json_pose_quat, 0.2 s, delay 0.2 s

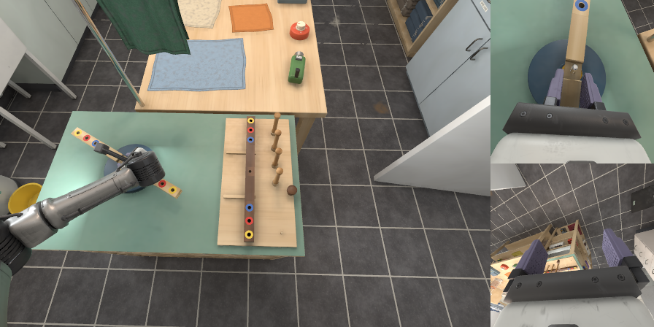R 38 -607 479, 7 -12 -99, -97 20 -10, 94. L 504 383 76, 36 67 -64, 88 -47 0, 30. Base. Head 2 66. Camera 219 2 738, 41 1 -91, 3 -100 0
{"right": {"position": [0.038, -0.607, 0.479], "rotation": [0.008, 0.628, -0.775, 0.068], "gripper": 0.094}, "left": {"position": [0.504, 0.383, 0.076], "rotation": [0.217, -0.777, -0.466, -0.363], "gripper": 0.030}, "base": [0.000, 0.000, 0.000], "head": [0.035, 1.152]}

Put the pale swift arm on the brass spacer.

{"left": {"position": [0.504, 0.382, 0.075], "gripper": 0.046}}
